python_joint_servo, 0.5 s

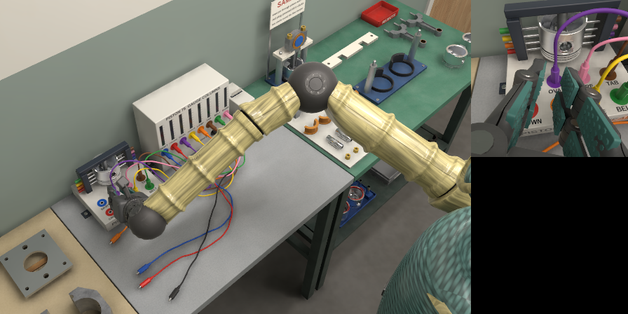R joints 115 -6 59 83 -119 -76 -48, 884 216 95, 82 -24 -52, -42 -87 -27, 20. Torso joints 471. Camera 131 654 1174, 41 -52 -75, -78 -63 0
arm.servo_j([2.005, -0.099, 1.022, 1.456, -2.084, -1.332, -0.839])
arm.gripper.move(0.020)
torso.move(0.471)

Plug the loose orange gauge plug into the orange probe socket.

arm.servo_j([1.827, -0.008, 1.366, 1.135, -1.418, -1.427, -0.918])
arm.gripper.move(0.019)
torso.move(0.472)
